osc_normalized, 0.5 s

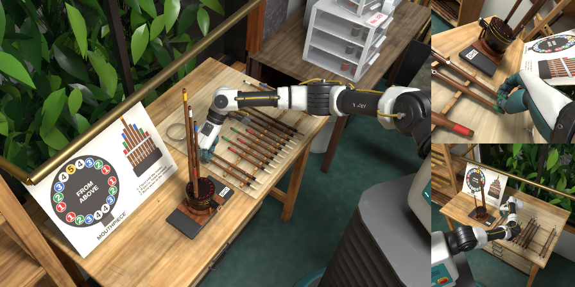R 408 -564 30, 3 2 -100, 83 56 4, 4, tips 15 37 124, 24 56 125, 6 56 125, -10 40 63, -21 40 57. Base. Camera 652 281 1136, -20 -62 -76, -95 31 0

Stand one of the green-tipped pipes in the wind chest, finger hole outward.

[0.002, -0.001, 0.105, 0.000, 0.000, 0.000, 1.00, -0.003, -0.006, 0.001, 0.000, 0.000, 0.000, 0.002, -0.009, -0.003, 0.001, 0.007, -0.032, -0.005, 0.005, -0.024, 0.000, 0.000, 0.000]
